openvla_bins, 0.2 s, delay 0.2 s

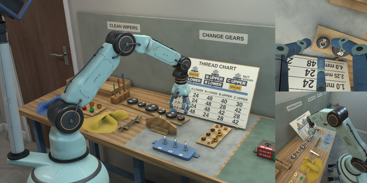R 221 92 1691, 6 91 40, -57 -30 76, 46, tips 0 -31 147, 27 15 147, -27 15 147. Base. Camera 863, -7 -91 -40

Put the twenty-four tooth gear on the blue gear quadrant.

128 128 131 128 128 128 84 128 128 128 128 128 128 128 128 128 128 128 128
